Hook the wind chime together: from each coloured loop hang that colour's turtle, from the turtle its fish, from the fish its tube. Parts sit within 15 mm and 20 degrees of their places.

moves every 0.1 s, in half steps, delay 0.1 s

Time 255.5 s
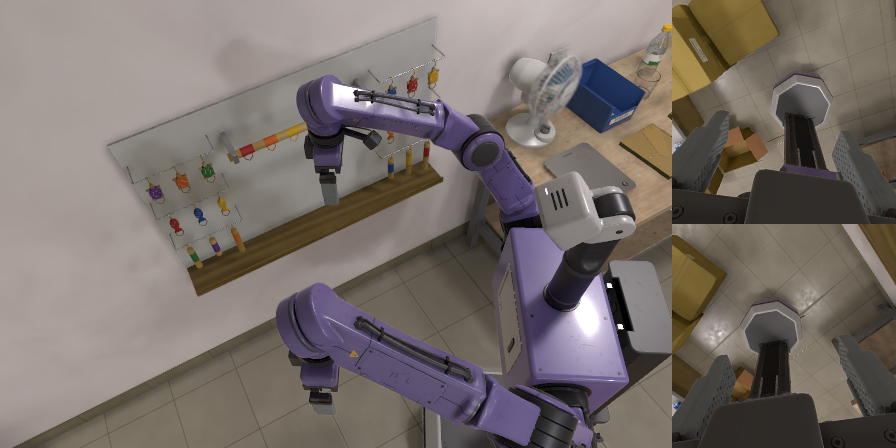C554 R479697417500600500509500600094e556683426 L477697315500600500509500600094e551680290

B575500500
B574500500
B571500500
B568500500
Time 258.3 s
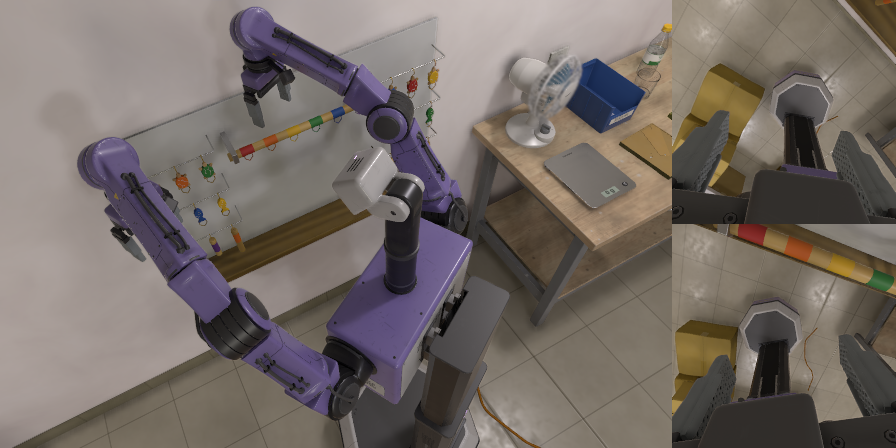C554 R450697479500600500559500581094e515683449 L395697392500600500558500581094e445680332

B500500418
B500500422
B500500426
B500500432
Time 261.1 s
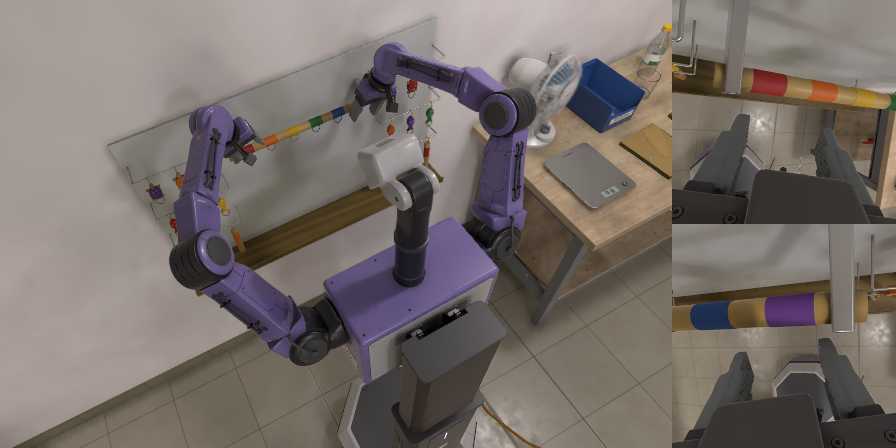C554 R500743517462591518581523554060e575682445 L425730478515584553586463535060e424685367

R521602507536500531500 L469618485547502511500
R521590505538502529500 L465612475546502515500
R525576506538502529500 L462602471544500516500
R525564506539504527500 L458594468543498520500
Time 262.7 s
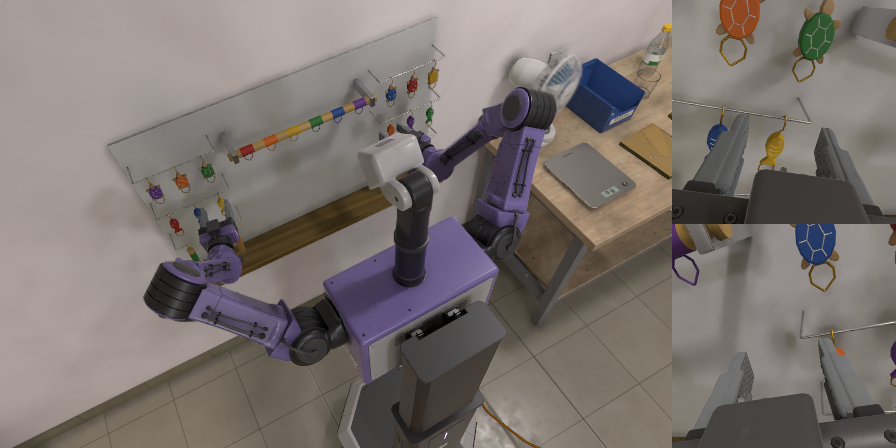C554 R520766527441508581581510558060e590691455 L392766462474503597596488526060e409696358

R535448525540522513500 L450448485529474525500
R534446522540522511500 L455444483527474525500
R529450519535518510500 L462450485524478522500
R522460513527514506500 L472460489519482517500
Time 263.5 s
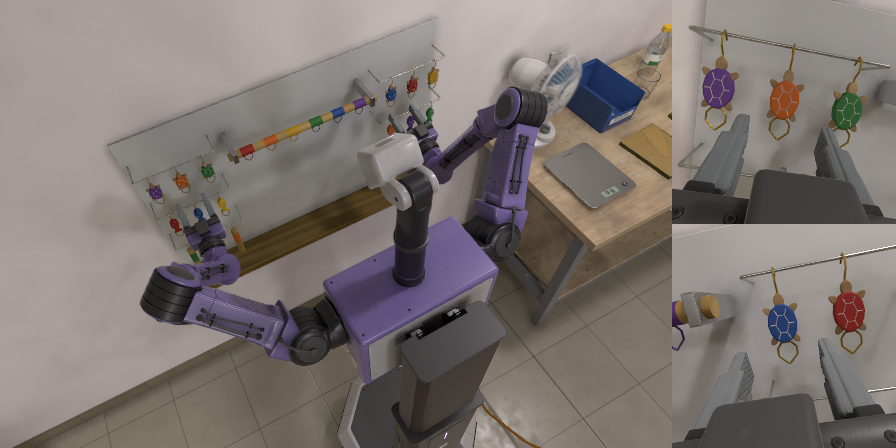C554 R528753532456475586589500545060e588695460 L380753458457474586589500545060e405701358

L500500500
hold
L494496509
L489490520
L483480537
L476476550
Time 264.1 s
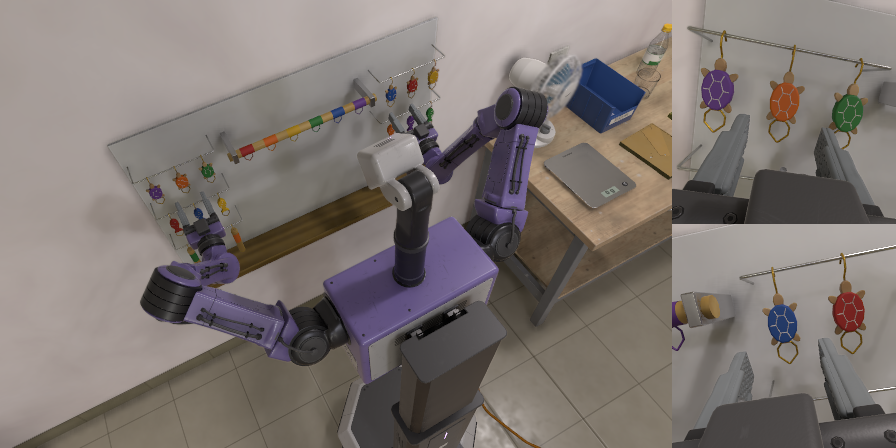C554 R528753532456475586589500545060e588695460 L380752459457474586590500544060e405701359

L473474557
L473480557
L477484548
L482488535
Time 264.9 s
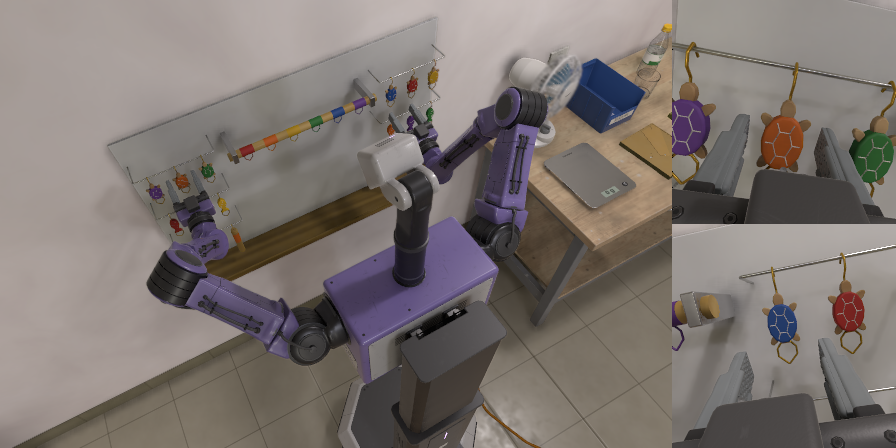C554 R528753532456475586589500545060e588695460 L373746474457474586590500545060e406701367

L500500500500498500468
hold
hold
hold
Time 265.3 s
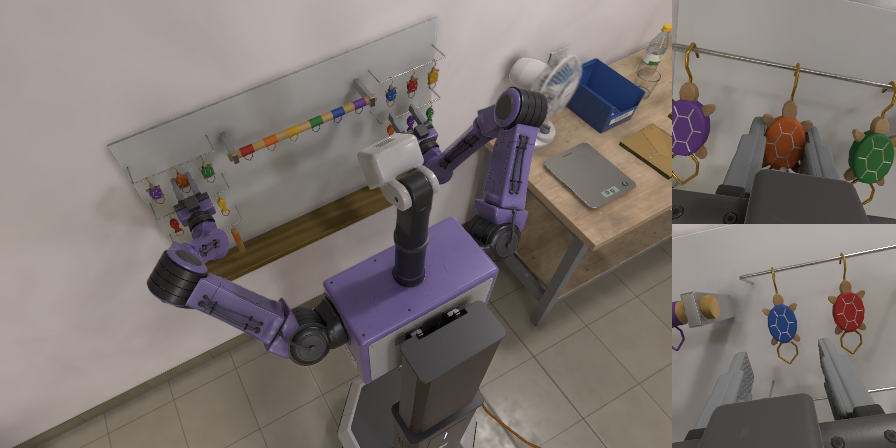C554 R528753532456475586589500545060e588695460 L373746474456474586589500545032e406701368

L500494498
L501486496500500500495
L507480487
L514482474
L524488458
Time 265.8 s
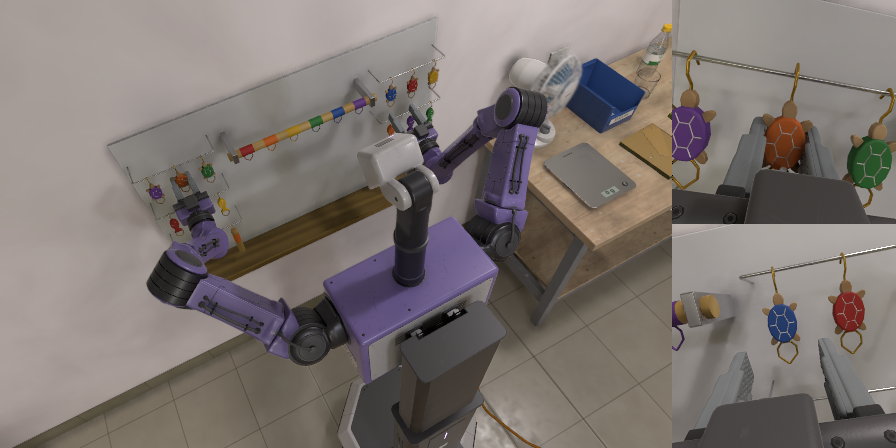C554 R528753532456475586589500545060e588695460 L373745473456474586589500545032e407700366

L534494442e503488449
L548502443
L563512459
L581522488
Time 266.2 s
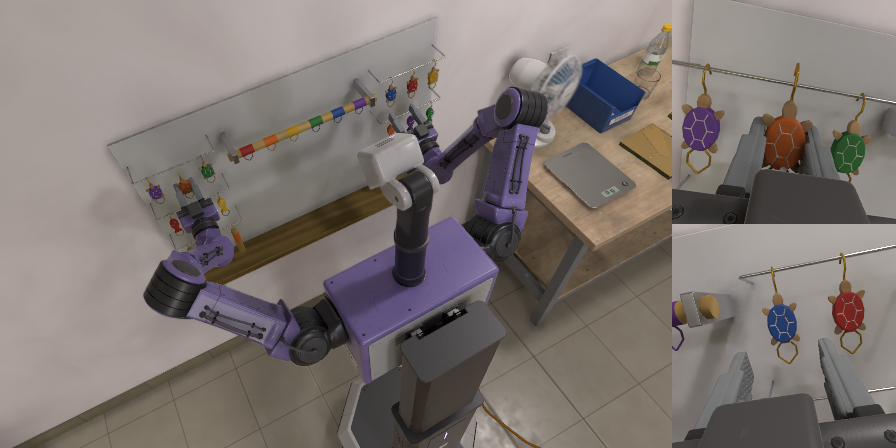C554 R528753532456475586589500545060e588695460 L378743464456475586589500545032e408697358

L596532520
L605538543
L609542554e508520600
L611542554500502500500e517522606
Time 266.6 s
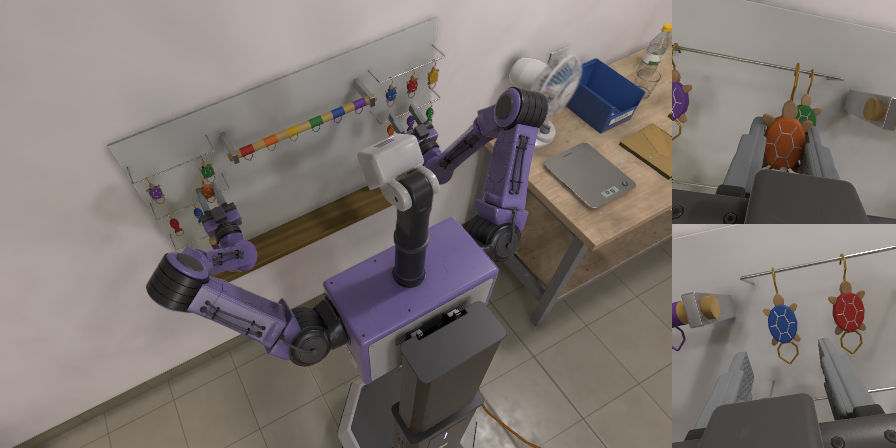C554 R528753532456475586589500545060e588695460 L394748465456474586589500546032e409697365

L609540552e526524609
R500498498 L602536548e534522602
L591532543e537524589
L570526534
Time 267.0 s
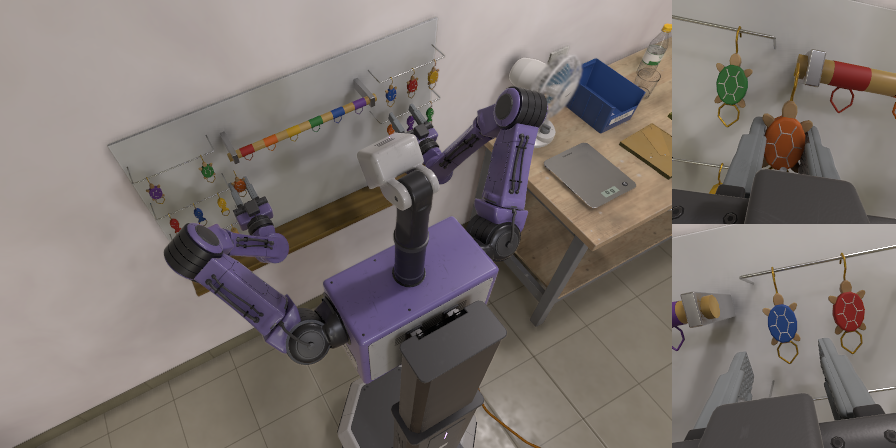C554 R528753532456475586589500545060e588695460 L413755474456474586589500545032e413701384

L550520526
R498498500502500500500 L529512515
hold
hold
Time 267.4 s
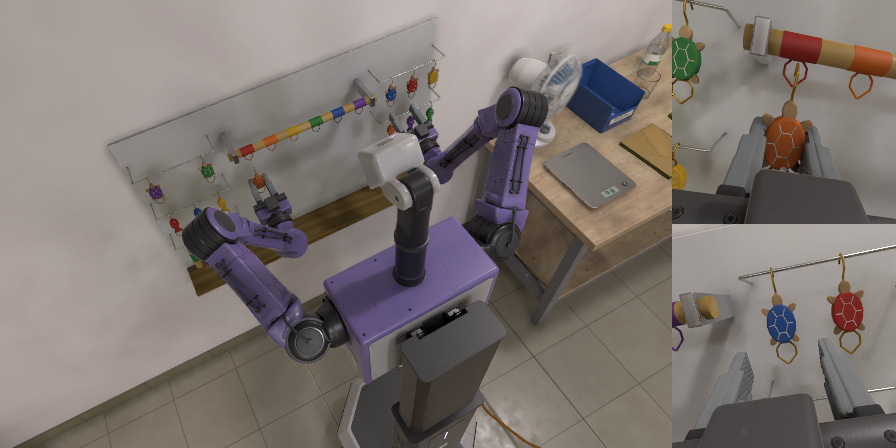C554 R528753532456475586589500545060e588695460 L423759480456474586589500545032e418704394

hold
R496496507 L511498505
R492490519 L524498514
R481480537 L545500527
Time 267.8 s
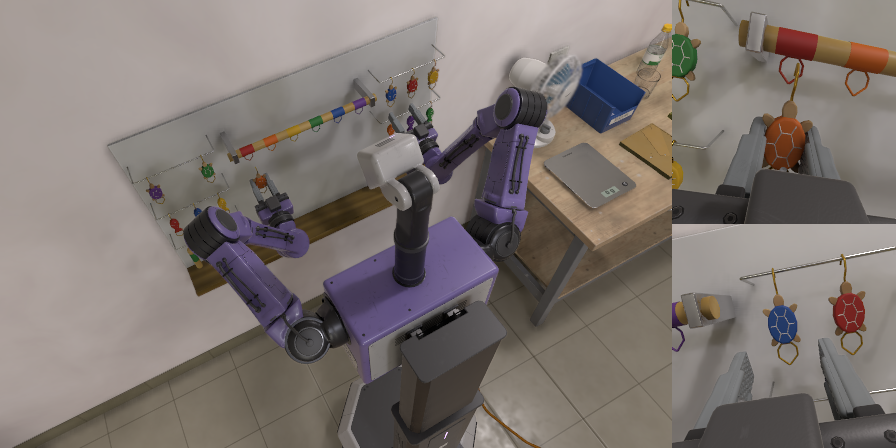C554 R528753533457474586589500545060e588695460 L424759480457474586589500545032e419704395

R476476552e495504505 L559500538
R470474559e491506510 L563500547
R473480557e489508512 L553500553
R475484546e487508511 L529500552
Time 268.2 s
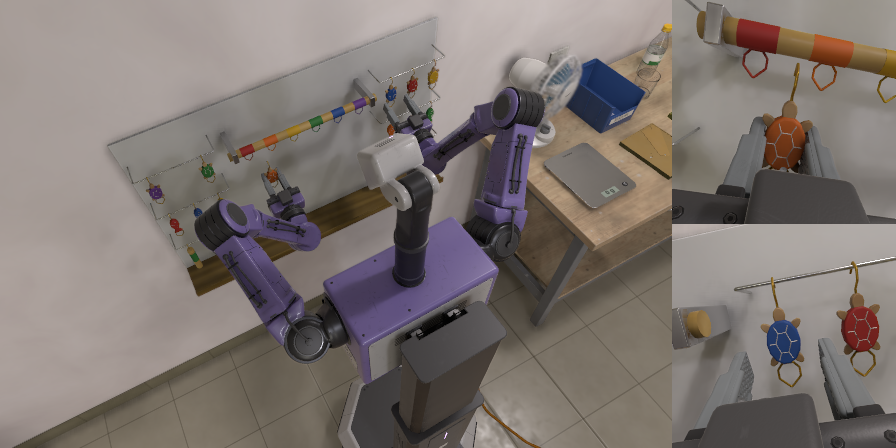C554 R524749540457474586589500545060e587696461 L433759486456474586589500545032e424706401

R482488535500500500481 L506500546
R489494520 L487500540
R494496509500500500476 L484500535
L486506527
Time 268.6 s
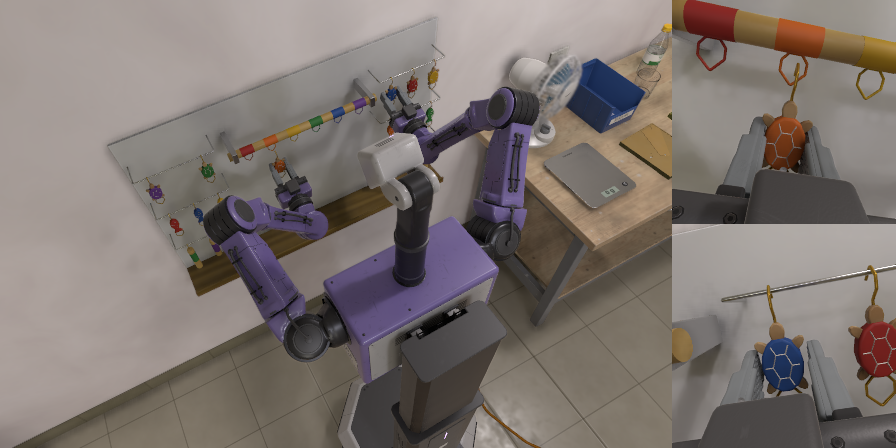C554 R521747548457474586589500545041e584697463 L436759495456474586589500545032e425710405

L492514519
L496518509e496518509
R500498498 L497518503
R500492498 L498512500
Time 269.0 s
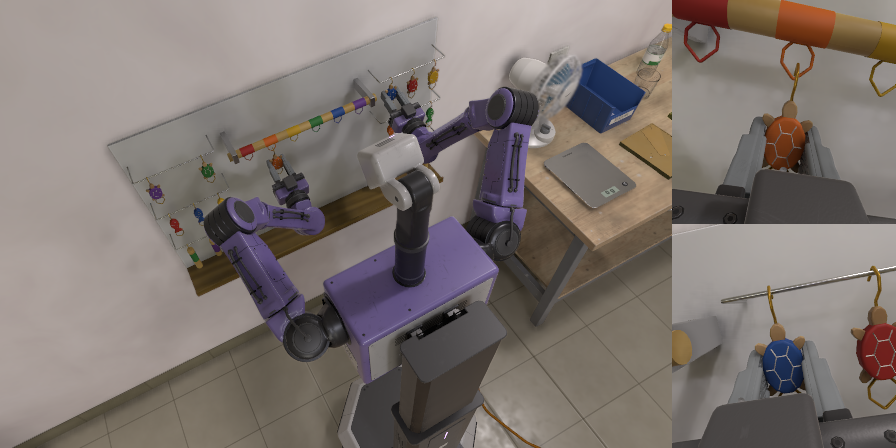C554 R521747548457474586589500545032e584697463 L434761499457474586589500545032e425712407

R501486496 L498506500500500500528
R504482491
R510482484 L503502497
R514488473 L507500489
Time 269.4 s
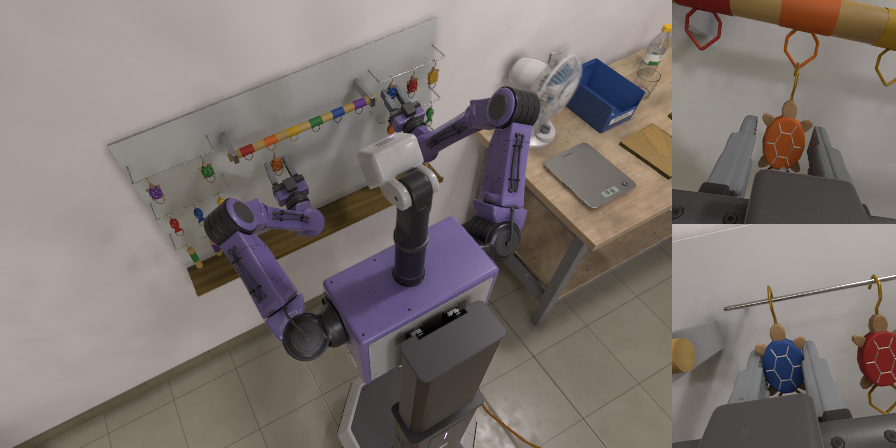C554 R521745547457474586589500545032e585696462 L433763499457474586589500545061e424714407

R519492461 L511500478
R522500450 L517498461
R519504443 L520498447
R507510442 L506494438
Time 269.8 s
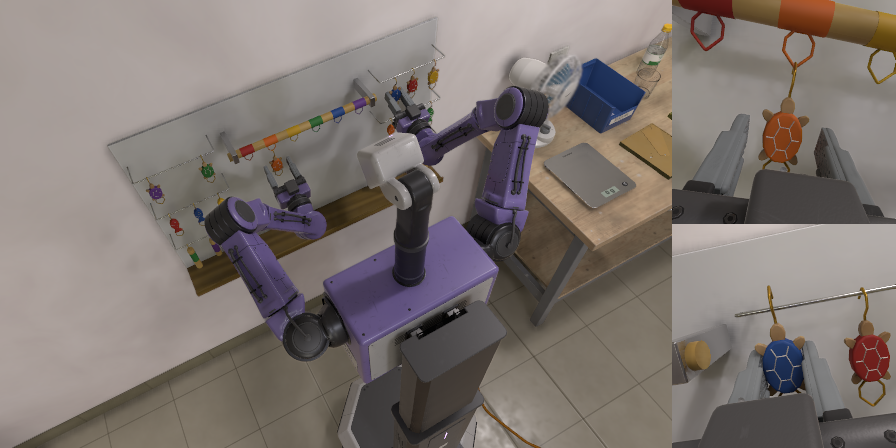C554 R524743541457474586589500545032e588693458 L435763496457474586589500545060e425712407

R491516442 L484490437
R469526448 L446484440e466472451
R450534452 L416480444e448472433
R434540458 L396476445e439474416
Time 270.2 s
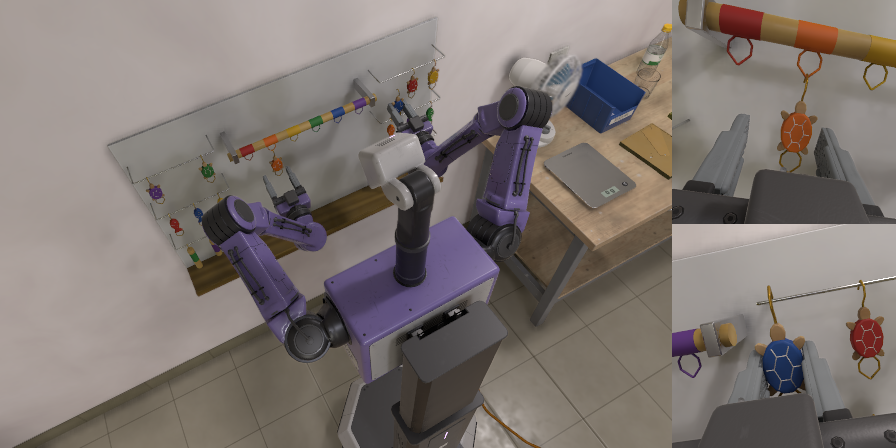C554 R524746531457474586589500545032e587692457 L434761485457474586589500545060e424707402

R427544461 L387472446e441474407
R430542464 L387472446e447478402
R436540467 L393472449e455482401
R447532471 L406476454e465486412
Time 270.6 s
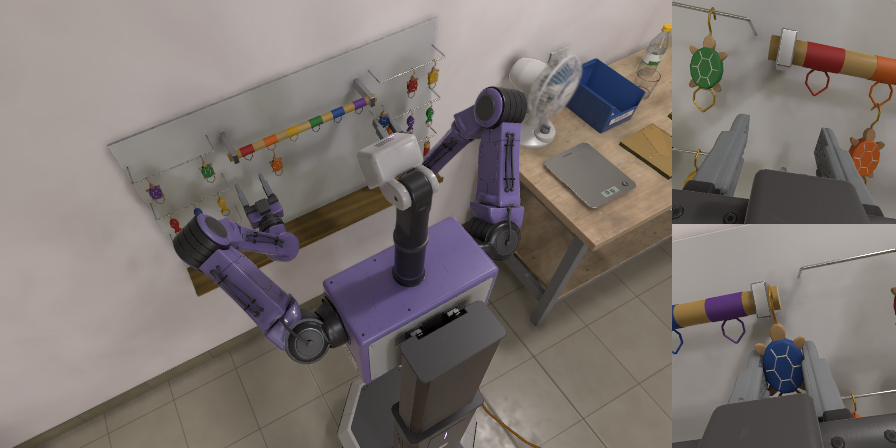C554 R511753524457474586589500545032e576695463 L415757475457474586589500545060e414702386

R458526478 L419480461e476490427
R469518485 L441484470e484492445
R480514489 L459490480
R489508495 L480494489
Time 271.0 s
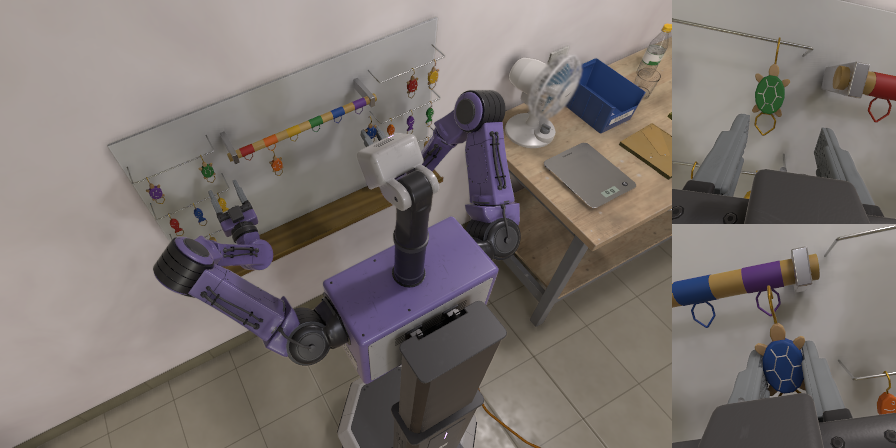C554 R503758520457474586589500545032e566699466 L400753468457474586589500545060e409700373

R497504497
hold
hold
hold
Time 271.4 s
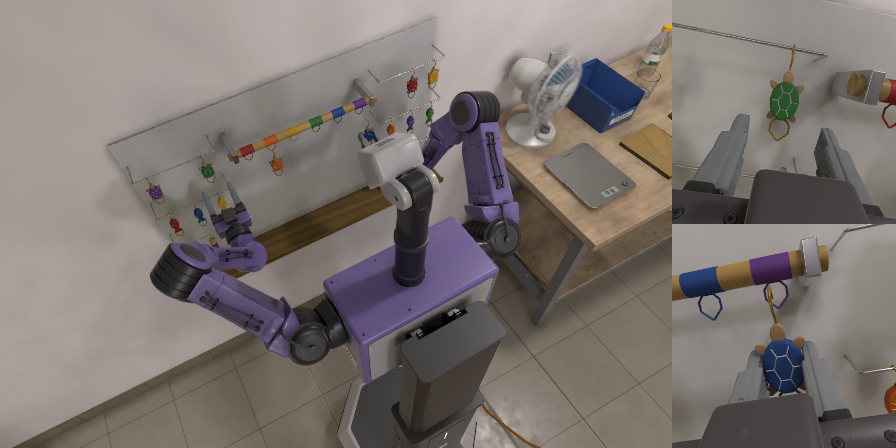C554 R502759519457474586589500545032e564699467 L397753466457474586589500545060e408700370

hold
R489500495 L496494509
R476500490 L489488520
R453500481 L481480539
R434500475 L472478551
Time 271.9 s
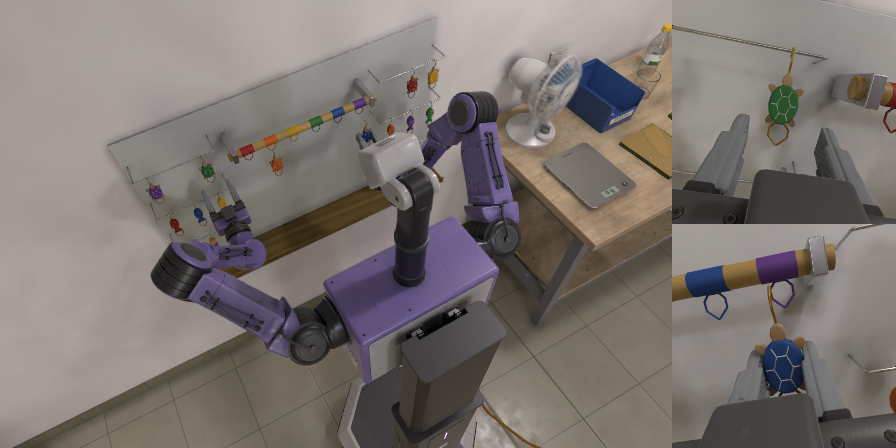C554 R499759518457474586589500545032e563700467 L396751469457474586589500545060e408700370

R423500478498500500500e458516503 L471476557
R425500489e464520506 L471480555
R441500509e479522510 L477484546
R460500524e489520512 L484488535500500500481
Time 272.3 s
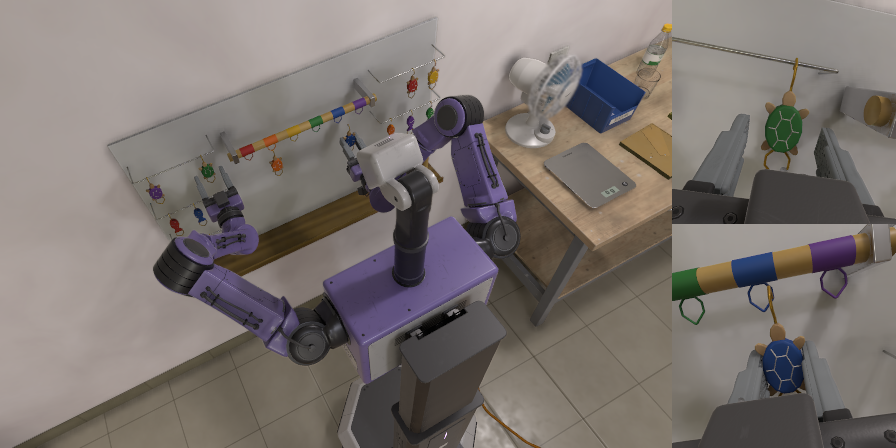C554 R486759515457474587590500544032e556702467 L391748478456474586589500545060e409700374

R474500533 L493492521
R482500535 L498498510500500502482
R487506528 L500500502
R492512519
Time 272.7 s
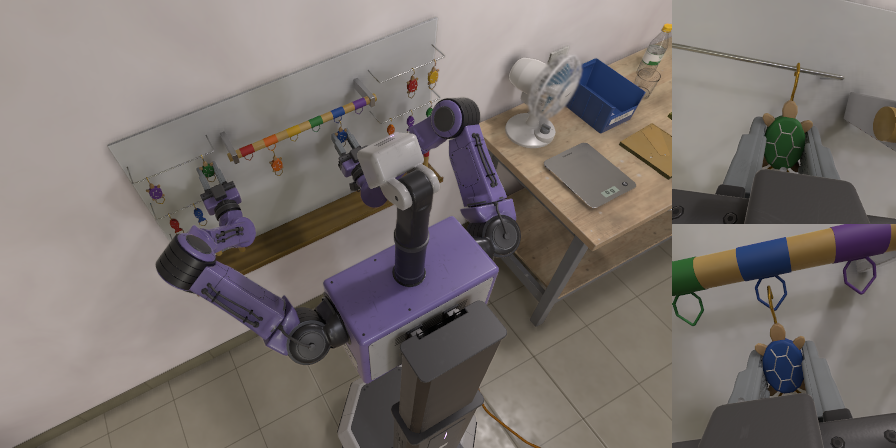C554 R481759521457474587589500545032e554705469 L389746482457474586589500545032e409701376

R496518509
R497520503 L500498500
L500490498
R500508500500500500528 L501484494
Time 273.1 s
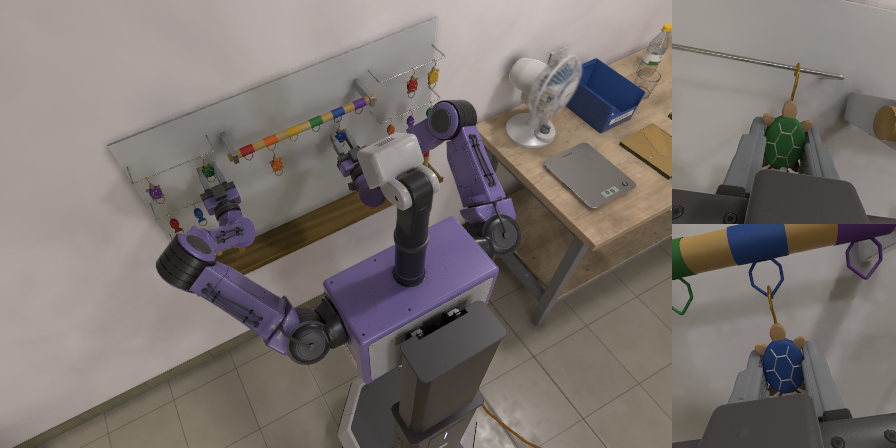C554 R480762522457474586589500545032e553708470 L389746482457474586589500545032e409701376

L508480483
R503502497 L515484471
R507500487 L525488454
R512500474 L536496443e501486459
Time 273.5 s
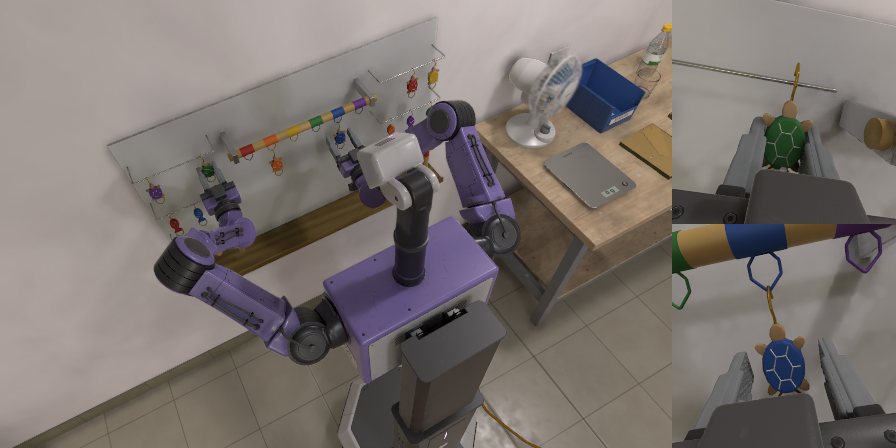C554 R481763522457474586589500545060e553708470 L391744479457474586589500545032e410699373

R522498458 L549504448
R534496450 L564510463
R554492463 L579516494
R573492486e533472489 L594522519
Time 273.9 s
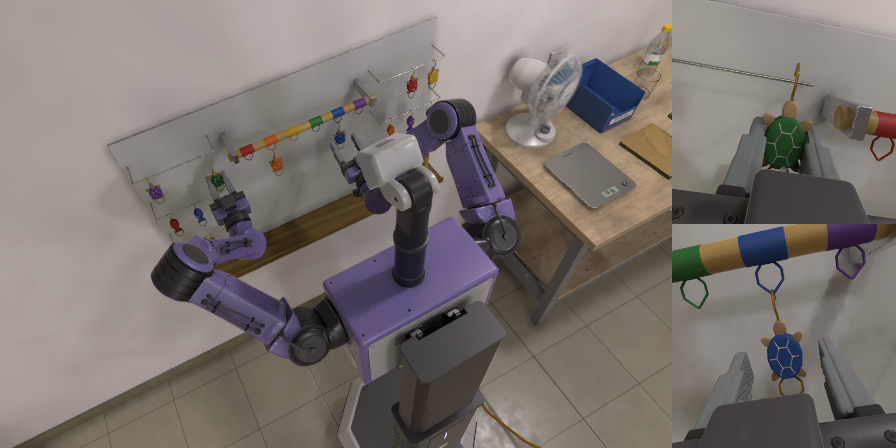C554 R485763515456475586589500545060e552706468 L400744470457474586589500545032e411696368

R594488519e563474496 L604528540
R607484543e584474499 L607530551
R616480557e598476494 L609530554
R622478561e599476488 L609530554
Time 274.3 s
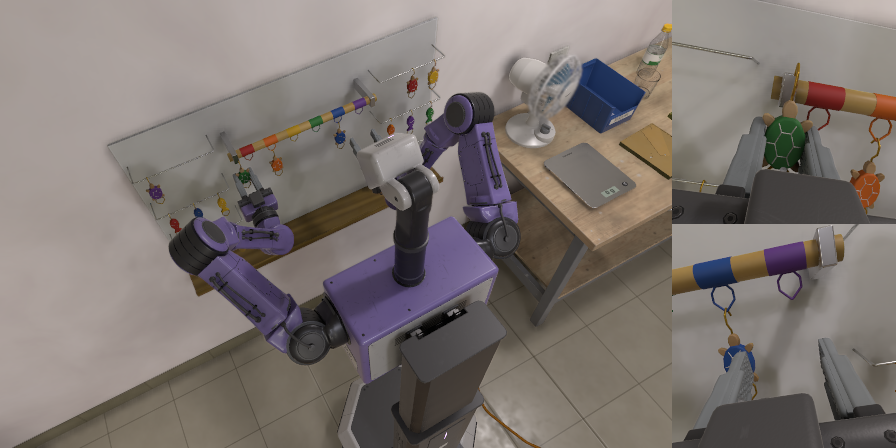C554 R501760518457475586589500545060e561701467 L417749477456474586589500545032e416697382

R621476563e597480481 L607530551
R621476563e592480476 L607528551
R621478563 L605528551
R618480560 L599528549
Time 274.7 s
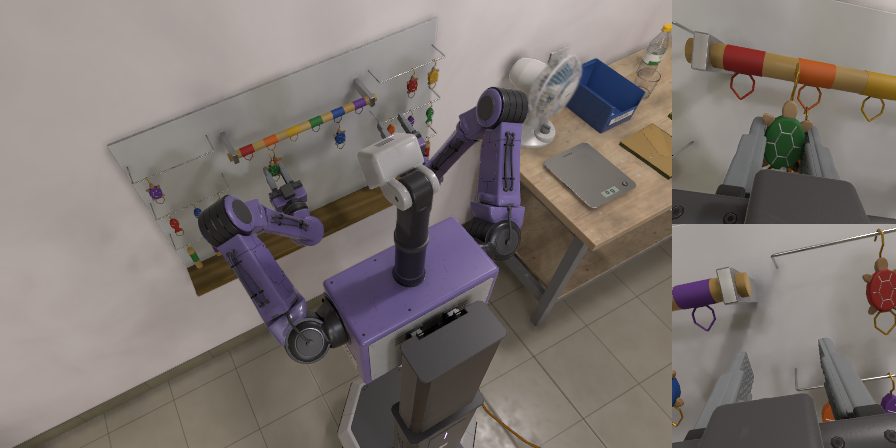C554 R522756529456474586589500545060e579696464 L436754486456473586589500545032e427701399

R607482553 L588524545
R590484545 L572520535
R566486534 L552514524
R544490524 L535510516
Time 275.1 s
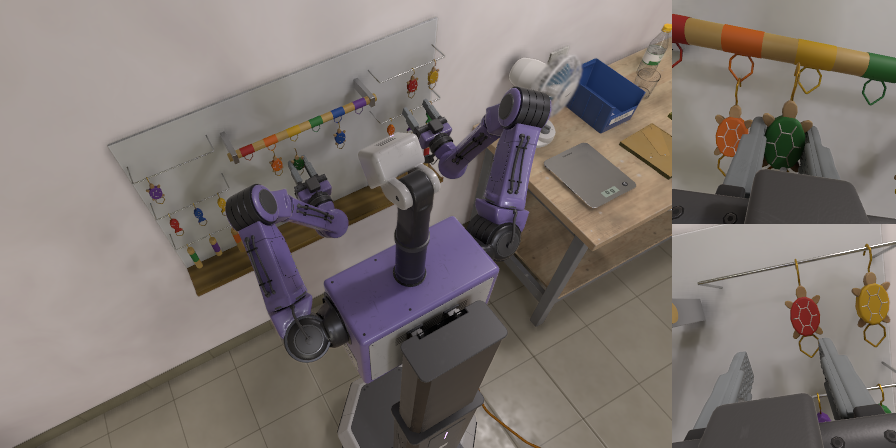C554 R541754538456475586589500545060e589694459 L451758494456474586589500545032e438706410

R522494513
L507502504
R502498500
hold
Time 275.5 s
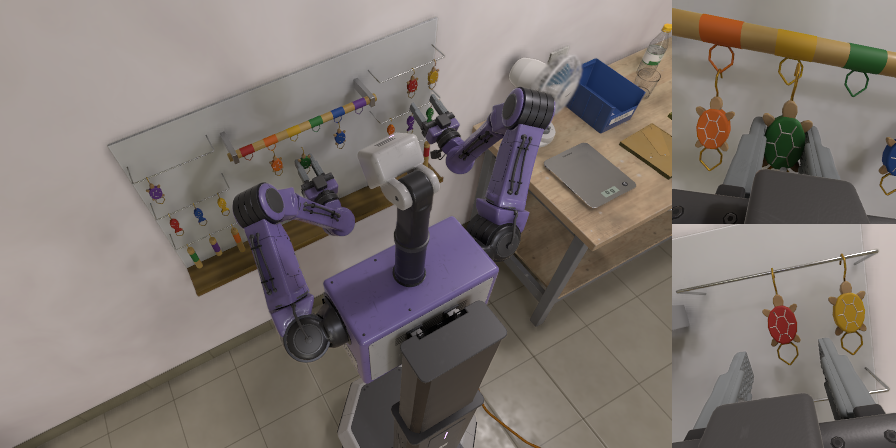C554 R545753541457475586589500545060e591694458 L455759496457474586589500545032e441708412

hold
R494494509 L509500506
R489490520 L522500513498500498500
R481482537 L543500526e517518516
R474478550 L559500536e528526523
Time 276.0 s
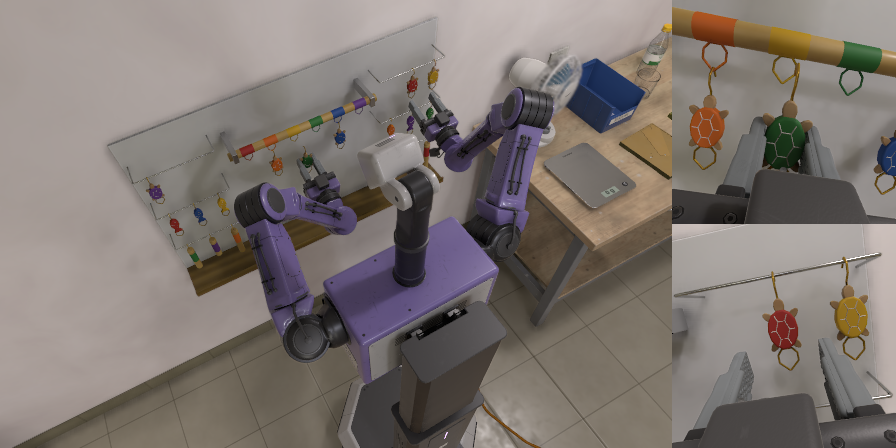C554 R544751543457474586589500545060e591694458 L457759497456474586589500545032e442708413

R471476557 L563502547e533534528
R473480557 L553500553e529536527
R477484546 L529500552
R482490535500500500481 L506500546
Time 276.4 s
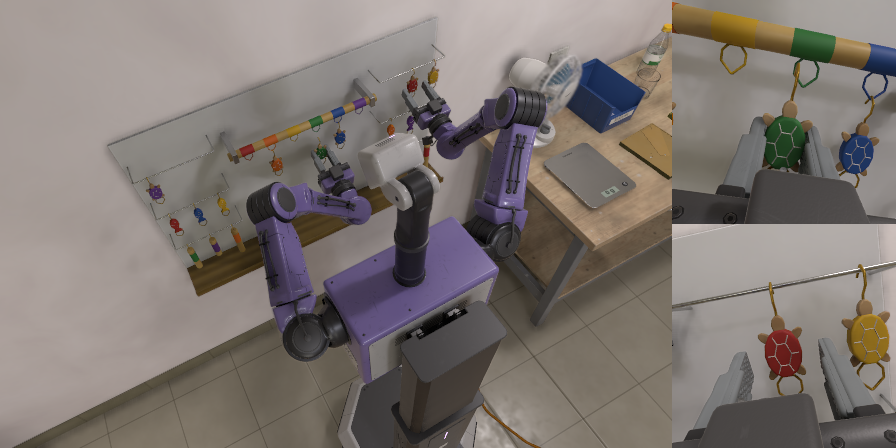C554 R539748553457474586589500545060e587695460 L467759505456474586589500545032e447713417

R488494518 L489500540
R492496506500500500479 L484502535
L486506527
L490512518
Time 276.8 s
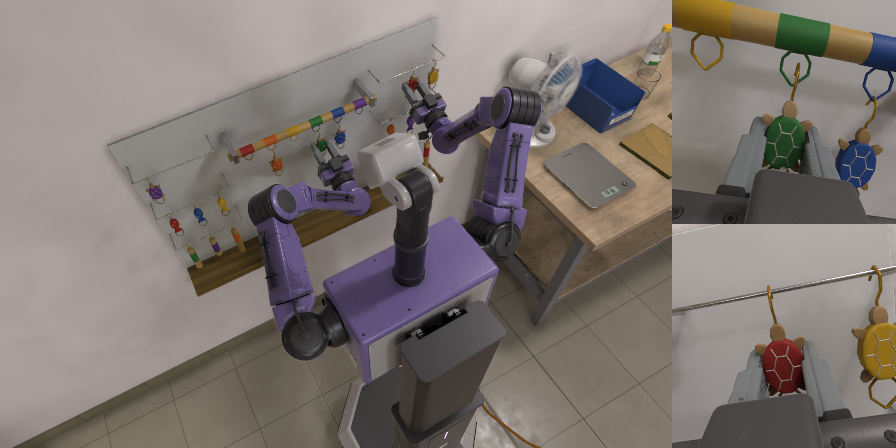C554 R537746556457474586589500545032e586696462 L466759513456475586589500545032e446718419

L496516509
R502498498 L499518504
R500490498 L500514500
R503484495 L498506500502500500528
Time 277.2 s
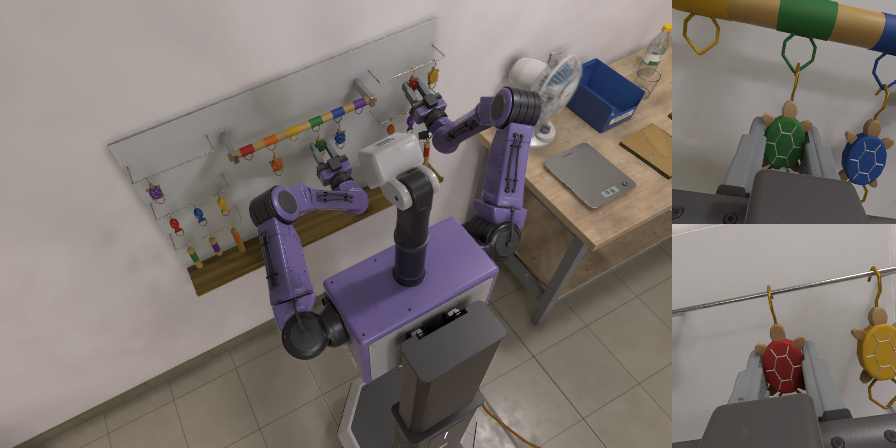C554 R537746556457474586589500545032e586695462 L465762515456475586589500545032e446721420

R508480483
R515484471 L500502498
R521490453e526482469 L505500489
R524496440e528482467 L512500476
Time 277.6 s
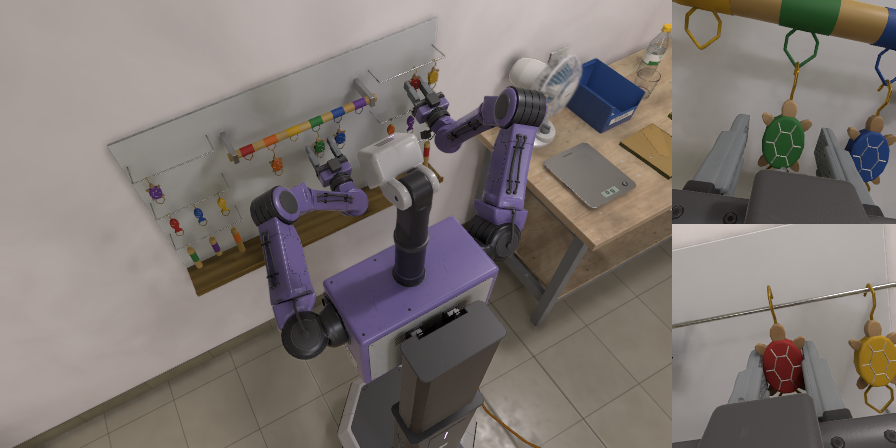C554 R539743553457474586589500545032e587693459 L465763514457474586589500545060e447721421

R512500431 L520498459
R492502428 L521498445
R460508431 L504498437
R431512435 L478496435e486462480
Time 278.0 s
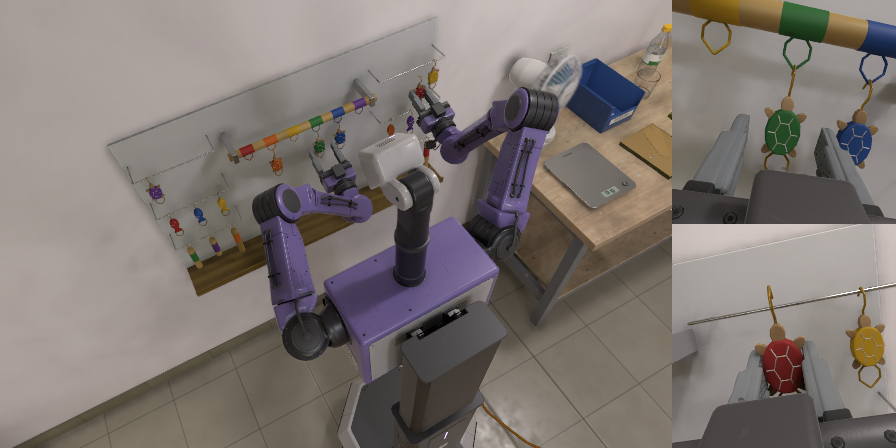C554 R540744541457474587589500545032e591690453 L468763507457474586589500545060e449718420

R407514440 L440492439500500500500
R394516443 L409492442
R389518446 L390490442
R390518444e431510523 L382488440e430462447
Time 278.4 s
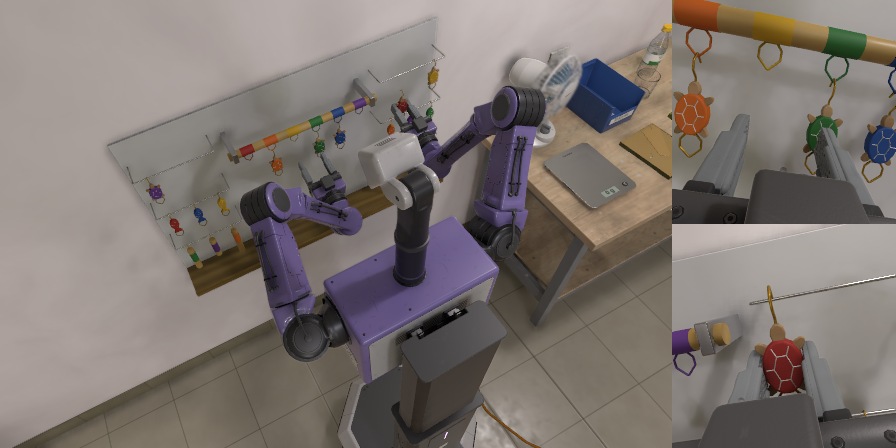C554 R524746531457474587590500545032e584689455 L458762496457474587590500544060e444711415

R392516444e428512520 L380486440e427466442
R394516445e423514515 L380488442e428470436
R394516445e415514511 L382488442e435472434
R392516444e412518507 L382488442e438474430
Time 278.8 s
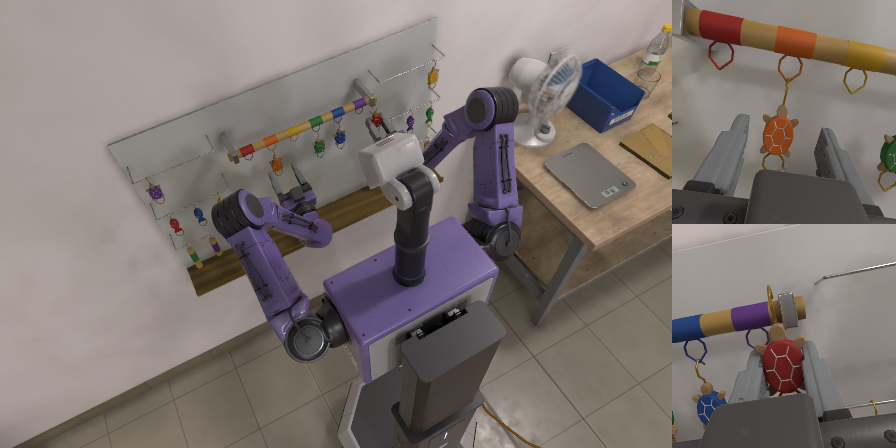C554 R505749521457474587590500544032e571691458 L437760486457474587590500544060e431704405

R392516444e413520503 L382488442e439476425
R392516444e412522498 L382488442e442480421
R394516445e415526495 L382488440e447484418
R394516445e416528491 L382488440
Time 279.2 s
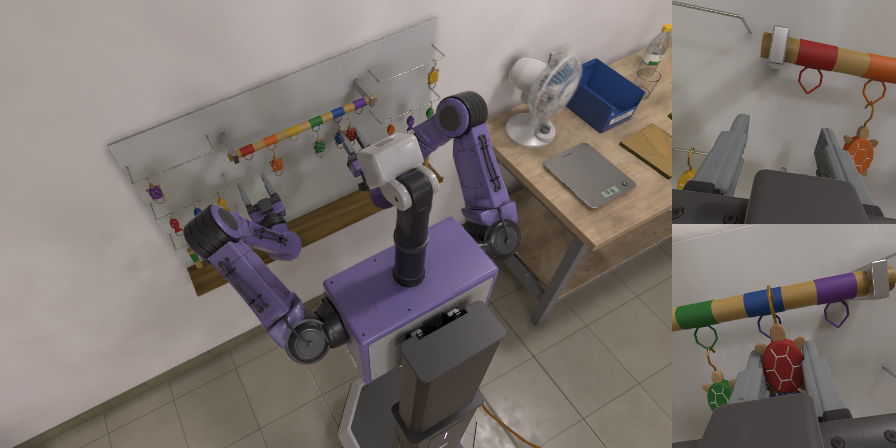C554 R486752511457474587590500544032e555694459 L416758476457474587590500544060e421700392

R392516444e419532488 L382488440
R392516444e420534484 L382488442
R392516444e422536482 L382488442
R394516445e426540481 L382488442
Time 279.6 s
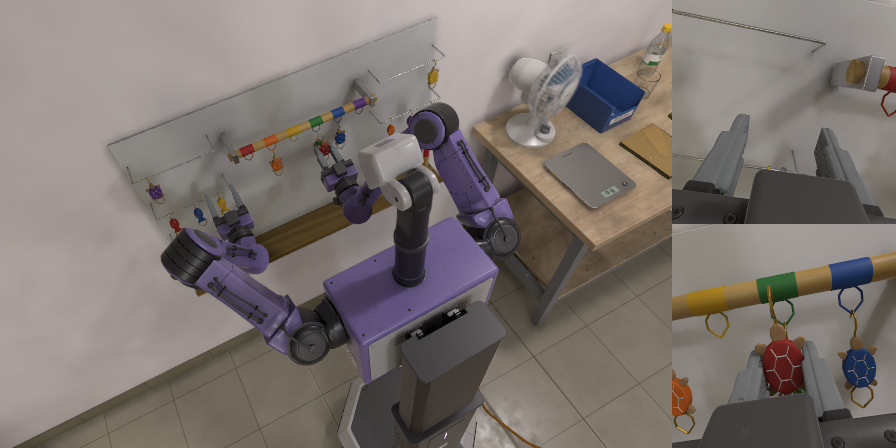C554 R467755502457474587590500544032e540699457 L395755465457474587590500544060e413698377

R397516448 L384488443
R401516449 L388488444
R414512456e452548493 L401490451
R428510463e467552509 L417490458
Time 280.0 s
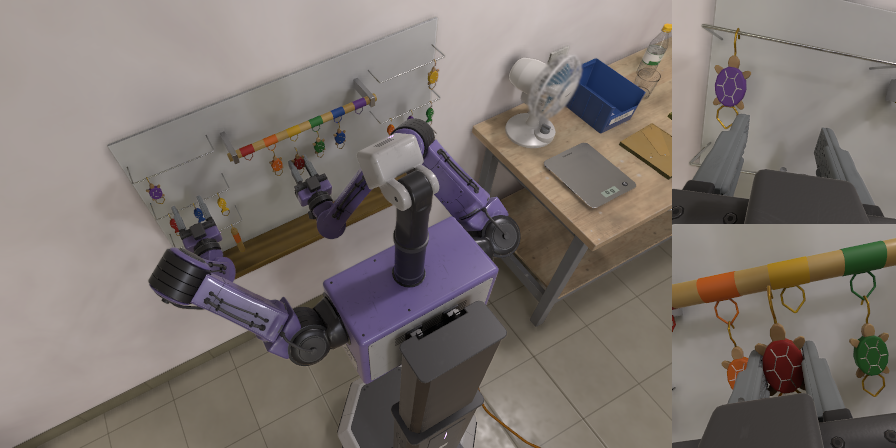C554 R449758493457474587590500544032e527707453 L375753455457474587590500544060e410697366

R449506474e482546516 L439494470
R467506484e489534512 L459494480
R483502492 L479496491
L491496496
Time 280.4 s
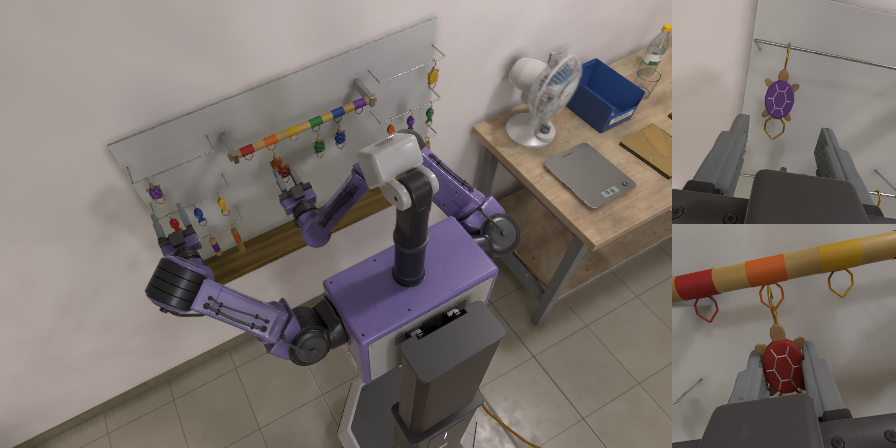C554 R440759488457474587590500545032e522715455 L364753450457474587590500544060e409697361

R498498498
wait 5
L502500500
hold
hold
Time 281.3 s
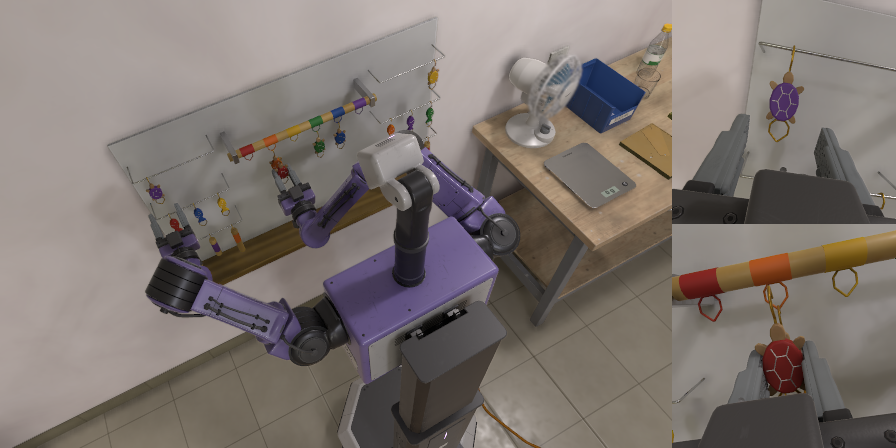C554 R439759487457474586589500545032e522716455 L364752450457474586589500545060e409697361

R489500495 L496494509
R476500488e491520504 L491488521
R453502479e482542506 L481480537
R436502475e477562509 L474478550
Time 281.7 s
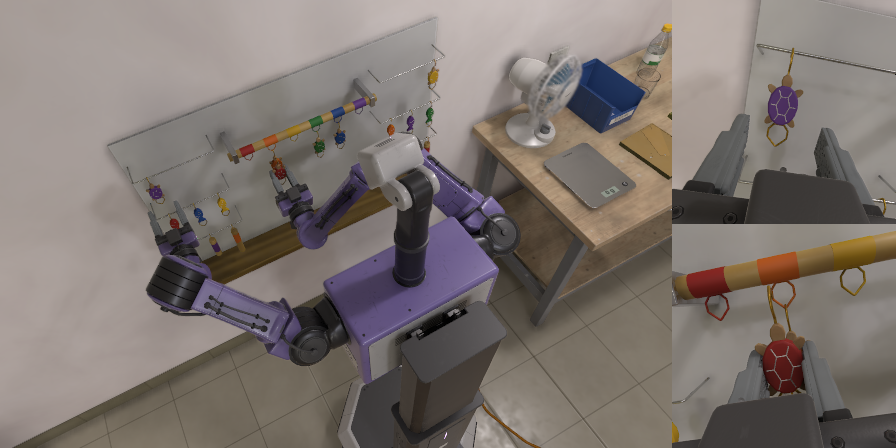C554 R437759486457474586589500545032e521717455 L363751452457474586590500545060e409697362

R424502481e476574507 L473478557
R424502491e478584507 L473480557
R441500509e489574512 L477484548
R459500526e497554512 L484488535500500500481
